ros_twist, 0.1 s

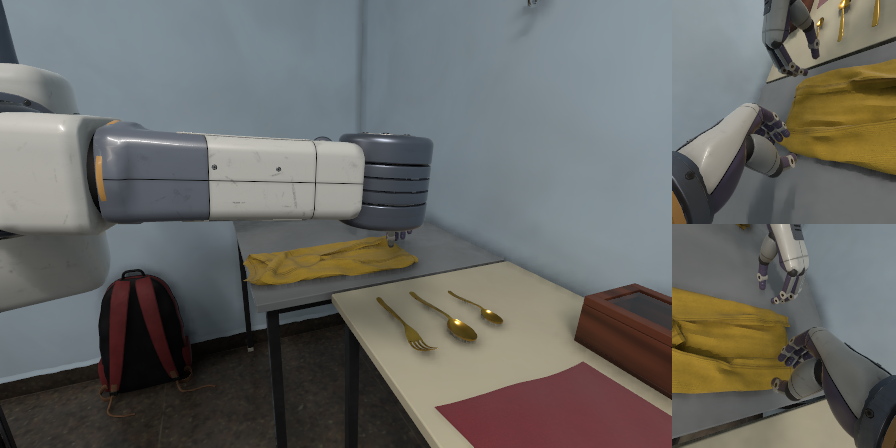R 695 -54 857, 2 2 -100, 71 70 2, 27, tips 15 26 125, 21 68 125, 4 68 125, -12 68 122, -28 70 109. L 737 118 855, 14 -3 -99, -44 89 -9, 28, tips 15 -26 124, 21 -68 125, 4 -68 125, -12 -68 122, -28 -70 109. Camera 144 -613 1142, 54 78 -31, 82 -57 0

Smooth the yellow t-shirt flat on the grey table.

right_twist: {linear: {x: 0.014, y: 0.012, z: -0.061}, angular: {x: -0.04, y: 0.04, z: 0.26}}
right_gripper: {position: 0.027}
right_thumb: {thumb_x: 0.000, thumb_y: 0.000, thumb_z: 0.000}
right_index: {index_x: 0.000, index_y: 0.000, index_z: 0.000}
right_middle: {middle_x: 0.000, middle_y: 0.000, middle_z: 0.000}
right_ring: {ring_x: 0.000, ring_y: 0.000, ring_z: 0.000}
right_little: {little_x: 0.000, little_y: 0.000, little_z: 0.000}
left_twist: {linear: {x: 0.010, y: -0.042, z: -0.059}, angular: {x: 0.19, y: -0.01, z: -0.34}}
left_gripper: {position: 0.027}
left_thumb: {thumb_x: 0.000, thumb_y: 0.000, thumb_z: 0.000}
left_index: {index_x: 0.000, index_y: 0.000, index_z: 0.000}
left_middle: {middle_x: 0.000, middle_y: 0.000, middle_z: 0.000}
left_ring: {ring_x: 0.000, ring_y: 0.000, ring_z: 0.000}
left_little: {little_x: 0.000, little_y: 0.000, little_z: 0.000}
